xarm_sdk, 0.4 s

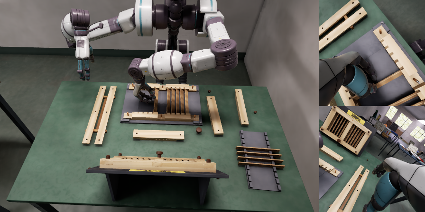R 502 -459 279, 0 -1 -100, 100 0 0, 119, tips 21 -14 152, 30 130 154, 6 130 155. L 496 -133 49, 4 69 -73, -2 73 69, 8, tips 21 -44 153, 34 -73 155, 8 -72 155. Base. Camera 1410 -53 1055, -64 -2 -76, -3 100 0
right.set_servo_cartesian([501.6, -458.6, 279.1, 179.9, 0.3, 90.0])
right.set_gripper_position(850)
right.move_thumb(21.3, -13.5, 151.9)
right.move_index(29.9, 129.6, 153.6)
right.move_middle(5.8, 130.3, 154.5)
left.set_servo_cartesian([495.6, -133.4, 49.3, 136.6, 2.2, 179.4])
left.set_gripper_position(60)
left.move_thumb(21.0, -43.5, 153.1)
left.move_index(33.9, -72.5, 154.8)
left.move_middle(8.5, -72.1, 155.0)
base.move(0.0, 0.0, 0.0)

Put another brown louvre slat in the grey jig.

right.set_servo_cartesian([501.5, -459.1, 279.3, 179.9, 0.3, 90.0])
right.move_thumb(21.3, -13.4, 152.0)
right.move_index(30.0, 129.5, 153.6)
right.move_middle(5.7, 130.2, 154.5)
left.set_servo_cartesian([517.2, -122.8, 97.2, 137.9, 2.2, 184.2])
left.set_gripper_position(62)
left.move_thumb(20.7, -43.2, 153.2)
left.move_index(33.9, -71.9, 154.8)
left.move_middle(8.5, -71.5, 154.9)
base.move(0.0, -0.1, 0.0)
